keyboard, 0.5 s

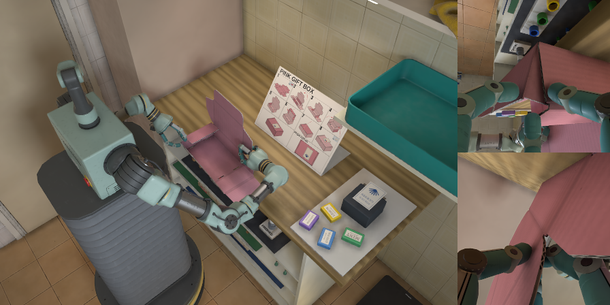R -6 1291 1136, -58 20 79, -81 -9 -57, 0, tips 0 -10 144, 3 3 141, -7 3 143. L -269 1315 1218, 66 70 -26, 5 30 95, 31, tips 0 25 146, 22 -13 146, -18 -12 146. Base. Camera 2191, -4 76 65, 100 5 0

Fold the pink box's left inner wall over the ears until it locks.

R> z7 L> d13 f3 w5 q3 j9 z5 thumb 0 1 0 middle -4 -2 2
